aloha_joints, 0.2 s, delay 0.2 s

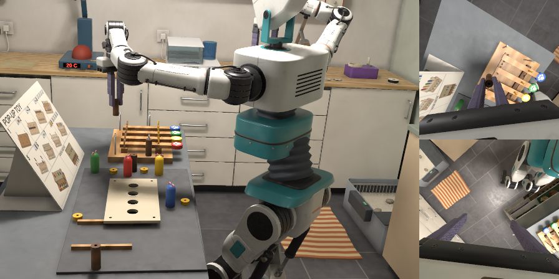R joints -9 118 35 107 -56 103 -148, 346 -372 312, 0 0 -100, 0 100 0, 128. L joints 95 37 -80 72 -90 104 27, 555 260 179, -1 0 -100, -15 -99 0, 21. Torso joints 338. Base. Camera -763 1410 693, 57 -75 -35, -78 -63 7
[1.654, 0.645, -1.395, 1.254, -1.569, 1.818, 0.464, 0.16, -0.158, 2.058, 0.610, 1.864, -0.972, 1.796, -2.589, 1.00, 0.338, 0.000, 0.000, 0.000]

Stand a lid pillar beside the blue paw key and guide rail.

[1.674, 0.276, -1.428, 0.779, -1.628, 1.761, 0.340, 0.00, -0.157, 2.058, 0.611, 1.865, -0.971, 1.795, -2.588, 1.00, 0.338, 0.000, 0.000, 0.000]
